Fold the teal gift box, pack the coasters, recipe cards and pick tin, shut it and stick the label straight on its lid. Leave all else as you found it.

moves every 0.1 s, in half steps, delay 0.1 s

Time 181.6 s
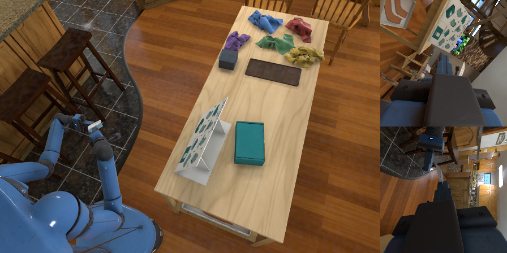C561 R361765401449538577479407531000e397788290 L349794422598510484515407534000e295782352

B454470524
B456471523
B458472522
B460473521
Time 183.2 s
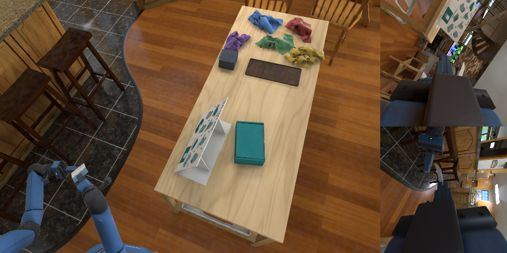C561 R356765336434538565473407526000e413788235 L339794354599510504508407537000e301782276

B496497503
hold
B499498500
B499495500
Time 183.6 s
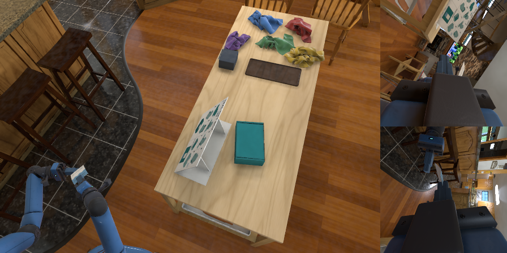C561 R356765335434538565473407526000e414788234 L339794353599510505508407537000e302782273

B498492501
B498489502
B498485502
B498482503
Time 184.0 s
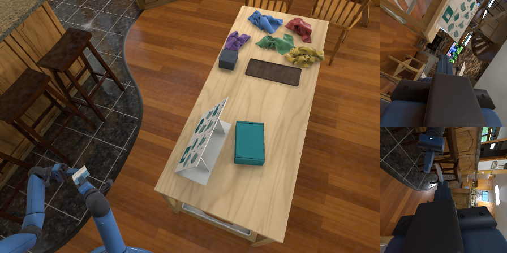C561 R359765333434538565473407526000e417788233 L342794351599510505507407537000e304782272

B497480503
B496477504
B496474504
B495471504
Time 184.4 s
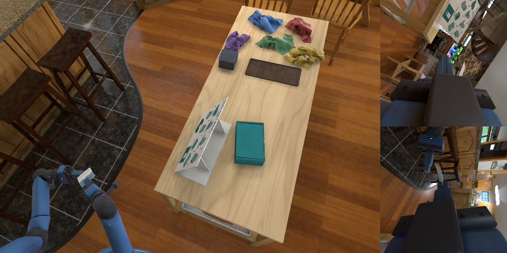C561 R366765331433538564473407526000e425788231 L350794348599510506507407537000e312782268

B495468504
B495465505
B495463506
B494460506
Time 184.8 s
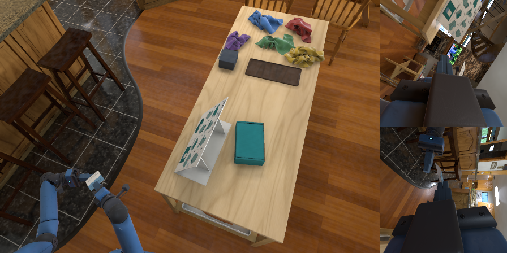C561 R379765326432538563472407525000e438788227 L362794344599510508506407537000e325782264

B494458507
B493455507
B493453507
B492451507
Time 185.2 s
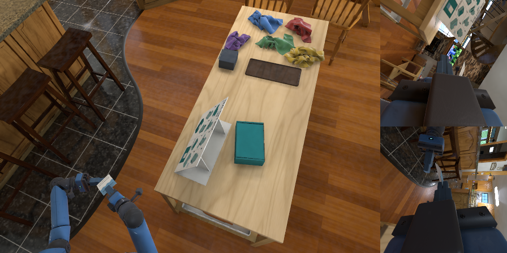C561 R395765321431538561472407525000e456788223 L377794338599510510506407537000e342782257

B492449508
B492447508
B492445508
B492443509
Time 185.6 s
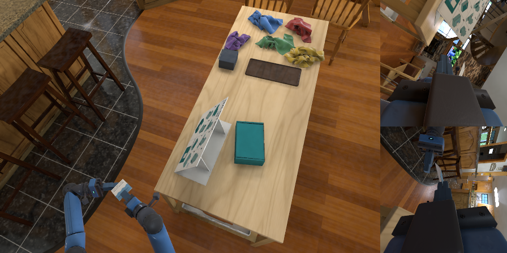C561 R411765316429538560471407524000e477788219 L394794332599510512505407537000e362782250

B492441509
B491439509
B491439509
B491438510
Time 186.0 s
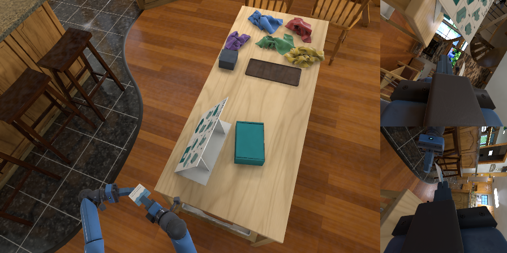C561 R437765309428538558470407523000e502788215 L418794325598510515504407537000e386782243

B491437510
B490435510
B490435509
B490434510
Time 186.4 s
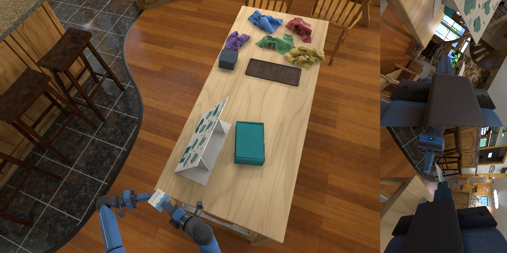C561 R461765303426538556470407523000e528788210 L442794318598510518503407537000e412782235

B490434510
B490433510
B491433510
B491433510
